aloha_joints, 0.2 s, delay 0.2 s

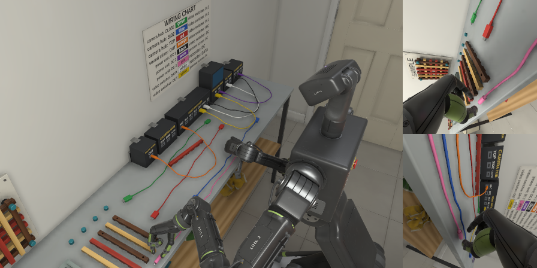R joints 9 2 -36 115 -52 -101 -2, 415 -190 871, 1 -77 -64, 100 2 0, 9, tips 15 29 124, 16 64 126, 6 43 74, -10 40 66, -21 39 60. L joints 19 69 -39 124 12 -89 43, 403 435 883, -8 60 -80, -99 -13 -1, 10, tips 15 -29 124, 15 -65 126, 6 -44 74, -10 -41 66, -21 -39 60. Torso joints 430. Base. Camera -73 905 1911, 42 -66 -62, -85 -52 -1
[0.326, 1.206, -0.679, 2.172, 0.216, -1.557, 0.745, 0.10, 0.015, -0.029, 0.124, 0.015, -0.065, 0.126, 0.006, -0.044, 0.074, -0.010, -0.041, 0.066, -0.021, -0.039, 0.060, 0.149, 0.041, -0.633, 2.007, -0.915, -1.757, -0.041, 0.10, 0.015, 0.029, 0.124, 0.016, 0.064, 0.126, 0.006, 0.043, 0.074, -0.010, 0.040, 0.066, -0.021, 0.039, 0.060, 0.430, 0.000, 0.000, 0.000]

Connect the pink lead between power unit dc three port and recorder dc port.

[0.327, 1.206, -0.679, 2.172, 0.216, -1.557, 0.744, 0.10, 0.015, -0.029, 0.124, 0.015, -0.065, 0.126, 0.006, -0.043, 0.074, -0.010, -0.041, 0.066, -0.021, -0.039, 0.060, 0.138, 0.054, -0.689, 1.899, -1.003, -1.730, 0.014, 0.10, 0.016, 0.029, 0.124, 0.016, 0.064, 0.126, 0.006, 0.043, 0.073, -0.010, 0.040, 0.066, -0.021, 0.039, 0.059, 0.430, 0.000, 0.000, 0.000]
